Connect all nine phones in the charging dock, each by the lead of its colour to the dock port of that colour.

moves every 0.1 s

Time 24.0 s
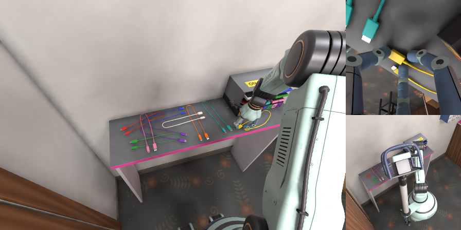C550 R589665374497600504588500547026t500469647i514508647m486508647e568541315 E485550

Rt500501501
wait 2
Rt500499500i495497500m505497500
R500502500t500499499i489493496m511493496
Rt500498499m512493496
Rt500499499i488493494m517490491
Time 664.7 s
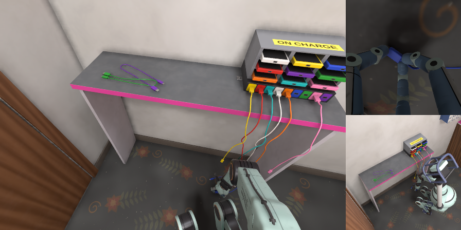C550 R582806328500600500600500492015t500465648i506502644m495502644e570660308 E485550

Rt500509496i488498493m512497493
Rt500509495i491498495m513497492
Ri495499498m506498497
Rt500502499i496499498m504499498
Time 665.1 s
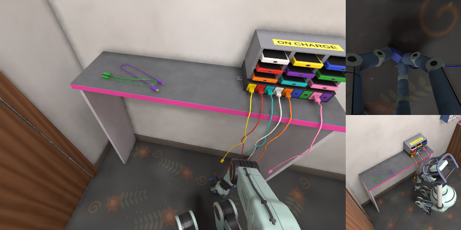C550 R582806328500600500600500492011t500472644i506502644m495502644e570660308 E485550

Rt500499502
Rt500507504i493498496m506498496
Ri489497494m509497494
Rt500507502i486497493m511496493
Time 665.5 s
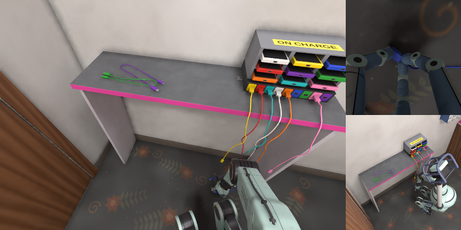C550 R582806328500600500600500492009t500474648i506502644m495503644e570660308 E485550

Ri485496492m514495491
Rt500504500i492498496m507498496
Rt500505501i496499498m505499498
Ri497499498m504499498
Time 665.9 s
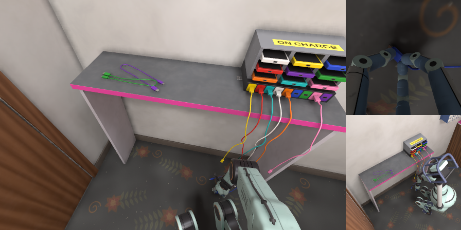C550 R582806328500600500600500492007t500478650i505502645m494502645e570660308 E485550

Rt500504500i496499498
Ri493497496m508497496
Ri491495493m511495493
Ri488494492m514493491
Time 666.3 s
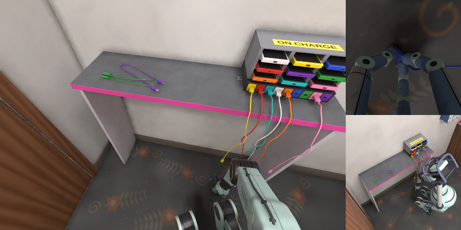C550 R582806328500600500600500492006t500479651i506503645m494503645e570660308 E485550

Ri486494491m515493490
Ri491496495
Rt500517495i494498497m515494490
Rt500522492i496499498
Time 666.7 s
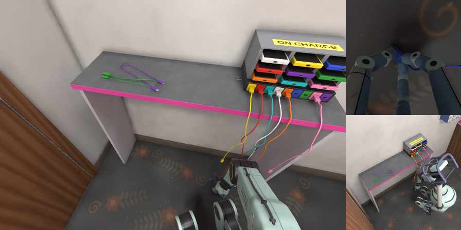C550 R582806328500600500600500492006t500480651i506502645m495503644e570660308 E485550

Rt500525489m515495490
Rt500525487m514492490
Rt500524485i492492495m513489490
Ri489487492
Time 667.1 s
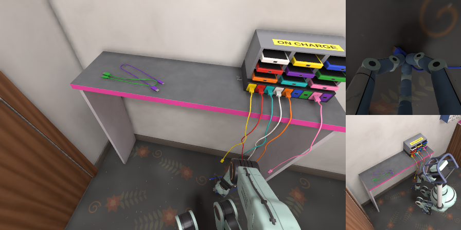C550 R582806328499600500600501492002t500496644i508509647m497510646e570660308 E485550

hold
hold
hold
hold
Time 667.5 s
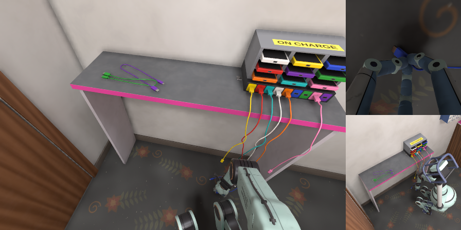C550 R582806328500600500600500492000t500500641i508510647m496510647e570660308 E485550

R499499500
R498498500
R498497500
R499497500
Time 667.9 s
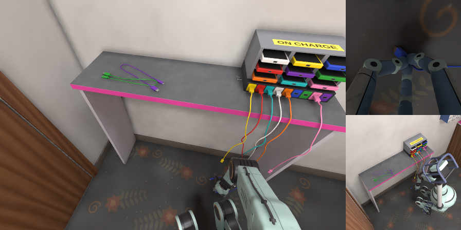C550 R582805328500600500600500492000t500501641i508510647m496510647e570659309 E485550

Rt500488507
R500499499t500479510
Rt500474510
Rt500477507
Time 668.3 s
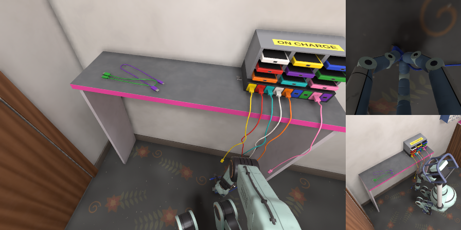C550 R582805328500600500600500492004t500481650i508501645m497502644e570658309 E485550

R500500500t500491503i488494492m513493490
Rt500510498i489496493m512494491
Rt500524493i489497494
Rt500528489
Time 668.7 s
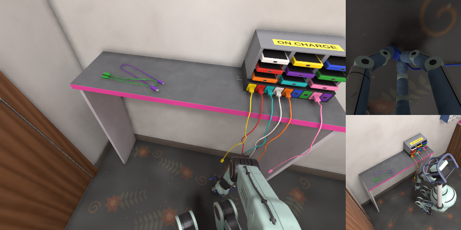C550 R582805328500600500600500492006t500477651i508499645m497500644e570658309 E485550

Rt500527487
Rt500526485m508493493
Rt500525484i490491493m508491493
Rt500522486i491490493m507489493
